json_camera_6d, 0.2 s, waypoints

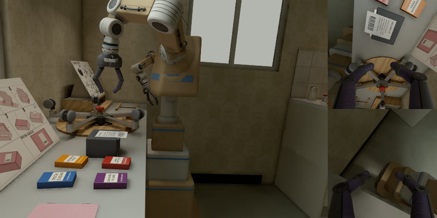R -75 -43 1745, 43 88 21, 54 -7 -84, 57, tips 0 -37 146, 0 36 146. L -222 -78 876, -15 91 38, -91 2 -40, 36, tips 0 26 146, 0 -26 146. Base. Camera 1125, 6 -98 -19
{"right": {"position": [-0.075, -0.043, 1.745], "rotation": [0.722, -0.474, 0.504, 0.540, -0.070, -0.839], "gripper": 0.057, "thumb": [0.000, -0.037, 0.146], "index": [0.000, 0.036, 0.146]}, "left": {"position": [-0.222, -0.078, 0.876], "rotation": [0.376, 0.404, -0.834, -0.915, 0.019, -0.404], "gripper": 0.036, "thumb": [0.000, 0.026, 0.146], "index": [0.000, -0.026, 0.146]}, "base": [0.000, 0.000, 0.000]}

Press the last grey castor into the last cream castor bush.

{"right": {"position": [-0.069, -0.043, 1.748], "rotation": [0.736, -0.486, 0.472, 0.513, -0.056, -0.857], "gripper": 0.057, "thumb": [0.000, -0.037, 0.146], "index": [0.000, 0.036, 0.146]}, "left": {"position": [-0.222, -0.077, 0.876], "rotation": [0.376, 0.404, -0.834, -0.915, 0.019, -0.404], "gripper": 0.036, "thumb": [0.000, 0.027, 0.146], "index": [0.000, -0.026, 0.146]}, "base": [0.000, 0.000, 0.000]}
